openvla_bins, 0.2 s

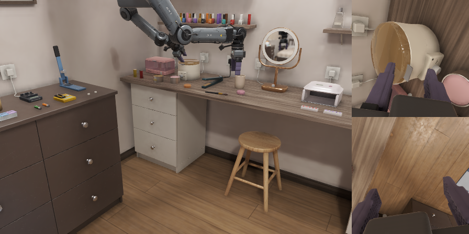R 342 -265 1649, 0 93 37, 3 37 -93, 94. L 57 -442 2142, 41 40 82, -32 91 -28, 45. Base. Camera 578, 0 -93 -37

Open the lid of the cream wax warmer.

128 128 128 128 128 128 255 106 128 139 147 140 127 122 128 128 128
